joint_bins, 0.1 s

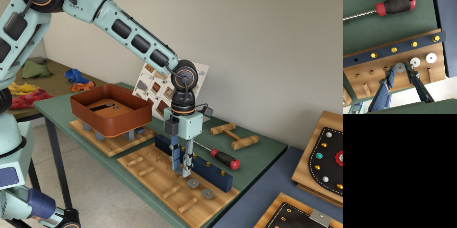R joints 26 37 2 90 -1 53 -43, 527 -225 50, 1 0 -100, 33 -94 0, 33. Torso joints 319. Base. Camera 276 -727 477, 36 84 -41, 92 -39 2

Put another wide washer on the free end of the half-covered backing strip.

128 122 128 124 128 138 128 54 128 128 128 128
